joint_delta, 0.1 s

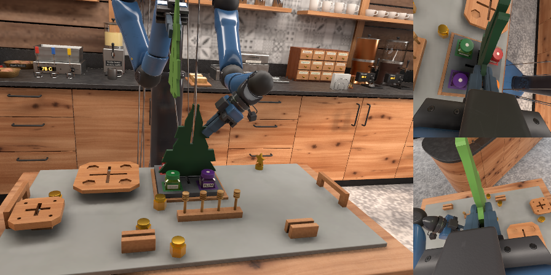R joints -28 28 137 -25 -109 7, 551 -61 513, 84 0 -54, 0 -100 0, 12. L joints -2 33 71 44 -109 -70, 582 50 223, -18 -64 -74, -97 0 24, 8. Torso joints 755. Base. Camera 1496 -185 541, -91 24 -34, 22 97 8

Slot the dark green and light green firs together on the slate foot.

R492499502492500502488 L501502493501501499493 B500500500
